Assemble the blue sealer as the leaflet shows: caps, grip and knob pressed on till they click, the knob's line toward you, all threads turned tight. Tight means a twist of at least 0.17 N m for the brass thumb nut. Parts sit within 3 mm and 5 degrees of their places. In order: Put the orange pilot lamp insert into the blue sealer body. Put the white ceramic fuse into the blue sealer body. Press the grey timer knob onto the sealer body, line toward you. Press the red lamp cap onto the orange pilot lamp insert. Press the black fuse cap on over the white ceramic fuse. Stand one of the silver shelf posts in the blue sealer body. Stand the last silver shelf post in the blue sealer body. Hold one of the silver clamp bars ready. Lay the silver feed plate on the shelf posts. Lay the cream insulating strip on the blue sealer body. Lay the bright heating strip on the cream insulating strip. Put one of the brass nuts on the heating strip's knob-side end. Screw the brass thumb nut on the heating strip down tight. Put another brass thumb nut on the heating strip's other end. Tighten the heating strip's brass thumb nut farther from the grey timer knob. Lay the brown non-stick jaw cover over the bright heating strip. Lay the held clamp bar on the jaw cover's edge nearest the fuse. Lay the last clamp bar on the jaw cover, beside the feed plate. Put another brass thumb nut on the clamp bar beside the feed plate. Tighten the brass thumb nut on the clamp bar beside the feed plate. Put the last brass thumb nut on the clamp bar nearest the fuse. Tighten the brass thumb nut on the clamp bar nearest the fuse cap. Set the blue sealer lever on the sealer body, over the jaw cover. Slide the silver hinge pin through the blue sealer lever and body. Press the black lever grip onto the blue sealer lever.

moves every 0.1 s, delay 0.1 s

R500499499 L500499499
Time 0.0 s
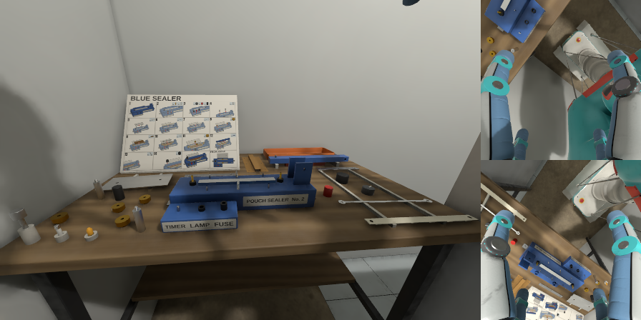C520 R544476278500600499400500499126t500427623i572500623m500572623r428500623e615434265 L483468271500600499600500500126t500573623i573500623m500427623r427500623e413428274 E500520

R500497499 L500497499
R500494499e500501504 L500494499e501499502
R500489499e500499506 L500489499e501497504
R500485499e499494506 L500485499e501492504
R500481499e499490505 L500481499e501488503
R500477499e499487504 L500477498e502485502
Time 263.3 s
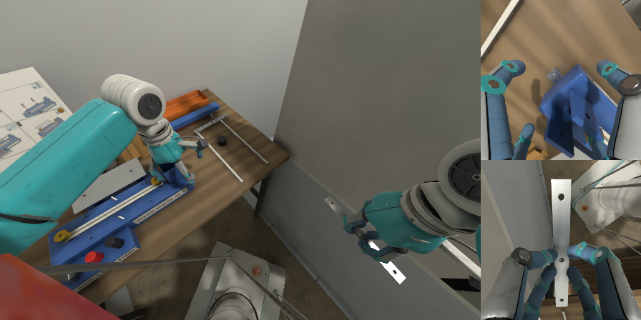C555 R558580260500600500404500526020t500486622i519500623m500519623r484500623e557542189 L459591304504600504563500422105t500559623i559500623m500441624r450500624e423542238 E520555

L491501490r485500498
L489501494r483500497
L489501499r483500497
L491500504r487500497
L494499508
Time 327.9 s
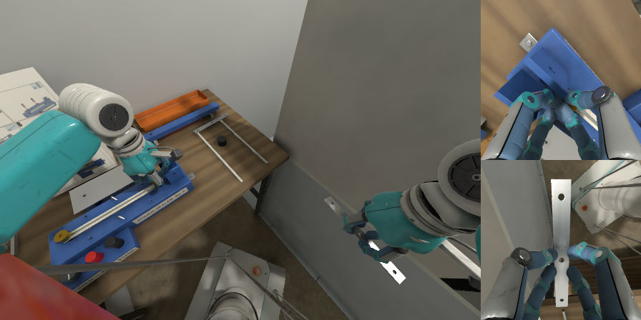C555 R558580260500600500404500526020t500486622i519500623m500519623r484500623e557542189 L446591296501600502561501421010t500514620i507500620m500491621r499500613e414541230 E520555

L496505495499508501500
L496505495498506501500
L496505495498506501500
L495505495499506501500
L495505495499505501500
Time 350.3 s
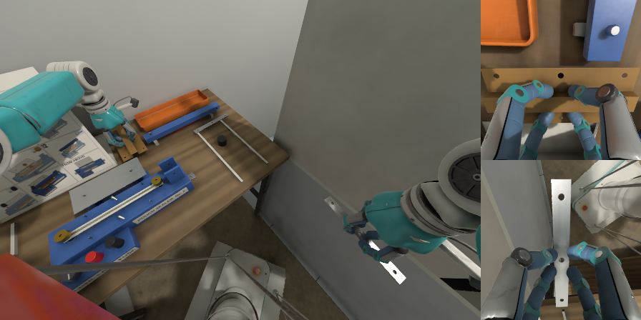C555 R558580260500600500404500526020t500486622i519500623m500519623r484500623e557542189 L400598342500600500600500493028t500521622i521500622m500480622r480500623e411533271 E520555

L522476518
L526481515500503500500
L524487505500507501500
L522491488500515500500
L519492471499522500500
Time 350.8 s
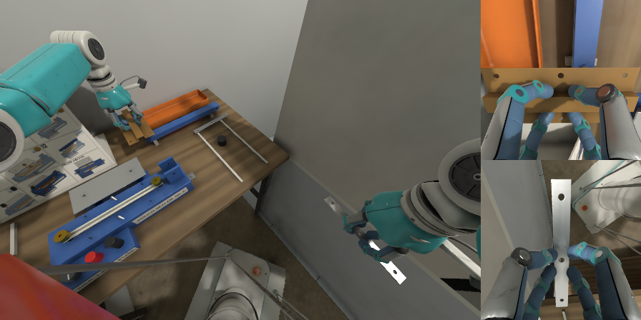C555 R558580260500600500404500526020t500486622i519500623m500519623r484500623e557542189 L410588347499600500599501488028t500521622i521500622m500480622r480500623e415531274 E520555

L515493455499528500500
L513495444500533499500
L510496438500535499500
L508496437499536500500
L508497436499536500500e472496445
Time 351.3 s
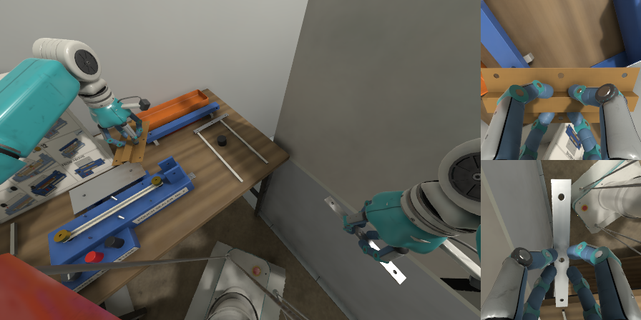C555 R558580260500600500404500526020t500486622i519500623m500519623r484500623e557542189 L419586323499600501579501439028t500521622i521500622m500480622r480500623e409538251 E520555

L507498437499535500500
L506499438499535500500
L506499441499535500500
L506499449499531500500
L505501461499526500500
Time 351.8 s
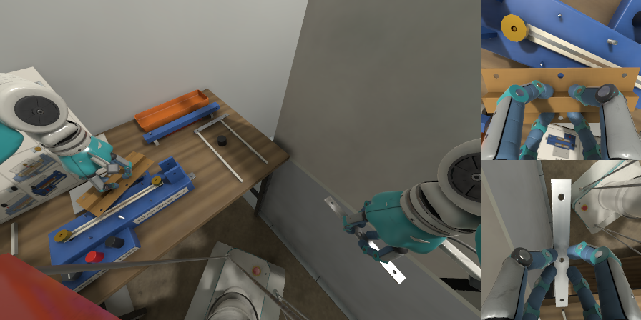C555 R558580260500600500404500526020t500486622i519500623m500519623r484500623e557542189 L423585287497600501518501402028t500521622i521500622m500480622r480500623e392531220 E520555

L502503479499520500500
L500505492499515500500
L500503498499508500500
L500501500
Li485501493m501514494r515501493
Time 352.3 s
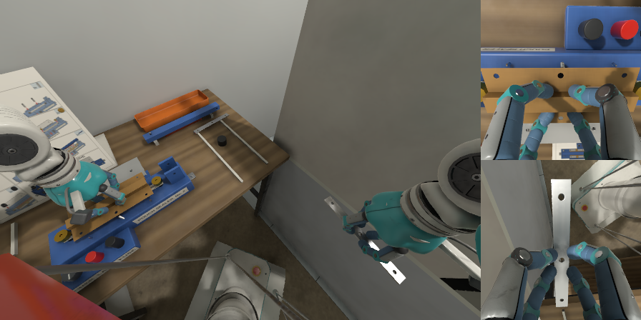C555 R558580260500600500404500526020t500486622i519500623m500519623r484500623e557542189 L424587279497600500490500401028t500521622i521500622m500480622r480500623e387528217 E520555

L499499500500500500500
hold
L500500499500500499500
L500501497501500498500
L499502497501500498500
L500502498
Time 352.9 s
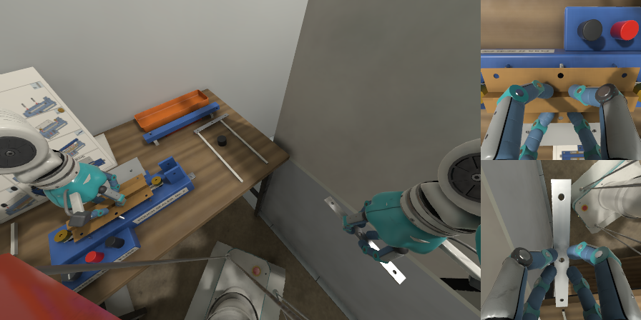C555 R558580260500600500404500526020t500486622i519500623m500519623r484500623e557542189 L424588278499600501489501401028t500521622i521500622m500480622r480500623e387527216 E520555

L500503499500501499500
L500503499
L500503499500500500500
L500504500t500490495i485501493m501514494r515501493
L500504500i485501493m501514494r515501493
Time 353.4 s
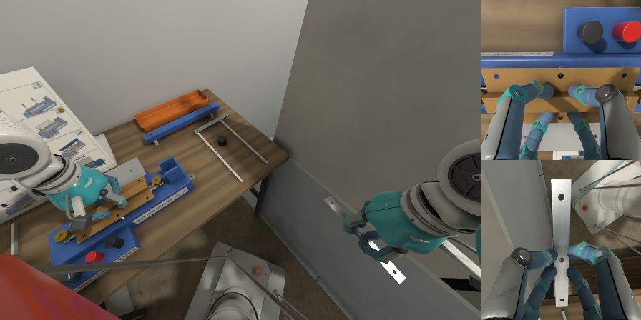C555 R558580260500600500404500526020t500486622i519500623m500519623r484500623e557542189 L424590278500600501489501401028t500521622i521500622m500480622r480500623e387527216 E520555

L500504500i485501493m501514494r515501493
L500504500i485501493m501514494r515501493
L501503500i485501493m501514494r515501493
L501503500i485501493m501514494r515501493
L500504500i485501493m501514494r515501493
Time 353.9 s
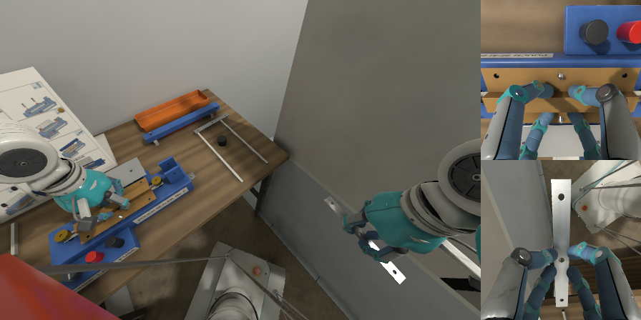C555 R558580260500600500404500526020t500486622i519500623m500519623r484500623e557542189 L424593278500600501489501401028t500521622i521500622m500480622r480500623e388527216 E520555

L500499500i485501494m501514495r515501494
Li485501494m501514495r515501494
Li485501493m501514494r515501493
Li485501493m501514494r515501493
Li485501493m501514493r515501493
Lt500490496i485501493m501514493r515501493
